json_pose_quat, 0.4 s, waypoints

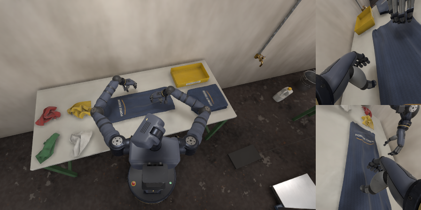R 528 -29 916, 0 0 -100, 22 97 0, 59, tips 15 10 125, 21 84 125, 4 84 126, -13 85 122, -27 87 109. L 664 200 916, 0 0 -100, -55 83 0, 59, tips 14 -10 124, 21 -84 125, 4 -84 125, -13 -84 121, -28 -87 109. Base. Camera -226 30 2170, 50 -5 -87, -2 -100 5
{"right": {"position": [0.528, -0.029, 0.916], "rotation": [0.002, 0.112, 0.994, -0.001], "gripper": 0.059, "thumb": [0.015, 0.010, 0.125], "index": [0.021, 0.084, 0.125], "middle": [0.004, 0.084, 0.126], "ring": [-0.013, 0.085, 0.122], "little": [-0.027, 0.087, 0.109]}, "left": {"position": [0.664, 0.200, 0.916], "rotation": [0.001, -0.288, 0.958, -0.002], "gripper": 0.059, "thumb": [0.014, -0.010, 0.124], "index": [0.021, -0.084, 0.125], "middle": [0.004, -0.084, 0.125], "ring": [-0.013, -0.084, 0.121], "little": [-0.028, -0.087, 0.109]}, "base": [0.000, 0.000, 0.000]}

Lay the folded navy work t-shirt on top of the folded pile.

{"right": {"position": [0.474, 0.088, 0.857], "rotation": [-0.001, -0.111, 0.994, -0.001], "gripper": 0.060, "middle": [0.004, 0.083, 0.126], "little": [-0.028, 0.086, 0.109]}, "left": {"position": [0.659, 0.169, 0.856], "rotation": [0.001, -0.150, 0.989, -0.002], "gripper": 0.060, "thumb": [0.015, -0.010, 0.124], "middle": [0.004, -0.083, 0.125], "ring": [-0.013, -0.085, 0.121], "little": [-0.027, -0.087, 0.109]}}
